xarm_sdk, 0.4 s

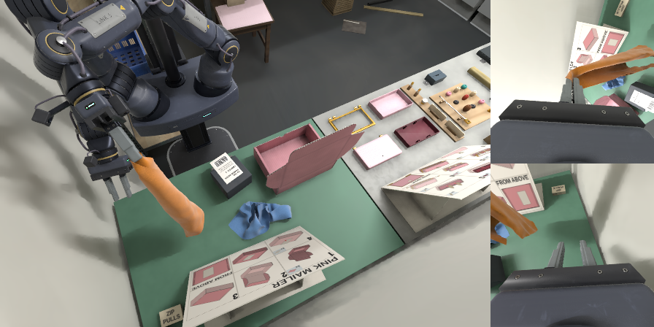R 434 -312 1006, 70 -12 -71, -18 -98 0, 30. L 536 -161 1317, 80 21 -56, -57 -5 -82, 2. Base. Camera 855 -50 1754, -42 17 -89, 42 91 -3
right.set_servo_cartesian([433.9, -312.4, 1006.4, -179.6, -45.0, -10.7])
right.set_gripper_position(235)
left.set_servo_cartesian([535.8, -161.1, 1317.2, -124.4, 4.4, -78.3])
left.set_gripper_position(13)
base.move(0.0, 0.0, 0.0)

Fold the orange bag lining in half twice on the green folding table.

right.set_servo_cartesian([434.0, -312.3, 1006.4, -179.6, -45.0, -10.7])
left.set_servo_cartesian([535.8, -161.2, 1317.3, -124.3, 4.5, -78.4])
left.set_gripper_position(0)
